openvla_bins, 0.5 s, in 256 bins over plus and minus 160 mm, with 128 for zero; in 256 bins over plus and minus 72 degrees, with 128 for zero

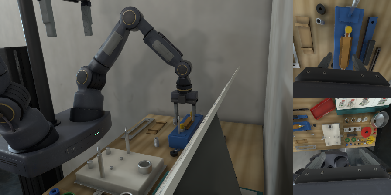R -183 -161 525, 7 96 26, -44 26 -86, 110. L 176 90 989, 7 96 26, 89 5 -45, 66. Base. Camera 445, -7 -96 -26

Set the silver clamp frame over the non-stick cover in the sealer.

128 128 128 128 128 128 255 52 127 158 128 128 128 161 128 128 128
